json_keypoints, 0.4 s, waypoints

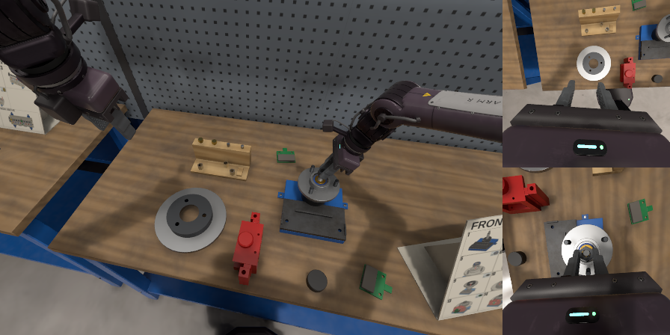R 571 -219 169, 7 34 -94, 98 -20 0, 23. L 441 233 454, 30 0 -96, -33 -94 -10, 43. Base. Head 0 50. Camera 134 0 720, 63 0 -77, 0 -100 0
{"right": {"points": [562.9, -260.3, 281.9, 549.5, -215.2, 169.4, 591.9, -223.6, 169.3]}, "left": {"points": [405.8, 232.6, 569.1, 430.9, 203.2, 451.2, 451.6, 262.3, 457.7]}, "base": [0.0, 0.0, 0.000], "head": [-0.001, 0.879]}

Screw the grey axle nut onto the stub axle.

{"right": {"points": [561.9, -259.9, 280.6, 560.6, -217.5, 167.9, 580.2, -221.5, 168.0]}, "left": {"points": [404.8, 232.7, 569.4, 429.9, 203.2, 451.5, 450.6, 262.3, 458.0]}, "base": [0.0, -0.2, 0.000]}
